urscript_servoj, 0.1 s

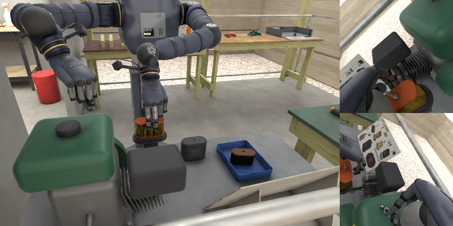R joints 93 56 -90 73 106 -59 -25, 644 -343 367, 0 0 -100, 79 61 0, 0, tips 16 38 124, 17 52 125, 7 45 64, -10 43 57, -21 42 52. L joints 80 -9 -92 64 45 -73 73, 597 -163 257, 1 1 -100, -99 13 0, 56, tips 15 -11 124, 24 -82 125, 6 -82 125, -10 -41 62, -22 -40 56. Torso joints 756. Base. Camera 1202 -332 633, -82 32 -48, 36 93 2
servoj([1.6286, 0.9855, -1.5790, 1.2755, 1.8519, -1.0233, -0.4385]) # right
rq_move(255) # right
set_thumb([0.016, 0.038, 0.124]) # right
set_index([0.017, 0.052, 0.125]) # right
set_middle([0.007, 0.045, 0.064]) # right
set_ring([-0.010, 0.043, 0.057]) # right
set_little([-0.021, 0.042, 0.052]) # right
servoj([1.3942, -0.1524, -1.6014, 1.1245, 0.7919, -1.2663, 1.2752]) # left
rq_move(107) # left
set_thumb([0.015, -0.011, 0.124]) # left
set_index([0.024, -0.082, 0.125]) # left
set_middle([0.006, -0.082, 0.125]) # left
set_ring([-0.010, -0.041, 0.062]) # left
set_little([-0.022, -0.040, 0.056]) # left
set_torso([0.756])
set_base([0.000, 0.000, 0.0000])

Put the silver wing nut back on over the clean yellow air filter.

servoj([1.6289, 0.9867, -1.5791, 1.2774, 1.8515, -1.0231, -0.4377]) # right
set_thumb([0.016, 0.045, 0.122]) # right
set_index([0.017, 0.044, 0.123]) # right
servoj([1.4207, -0.1490, -1.5768, 1.1400, 0.8103, -1.2956, 1.2621]) # left
rq_move(106) # left
set_thumb([0.015, -0.011, 0.125]) # left
set_middle([0.006, -0.083, 0.125]) # left
set_ring([-0.010, -0.041, 0.064]) # left
set_little([-0.022, -0.040, 0.058]) # left
set_base([0.000, 0.000, 0.0003])
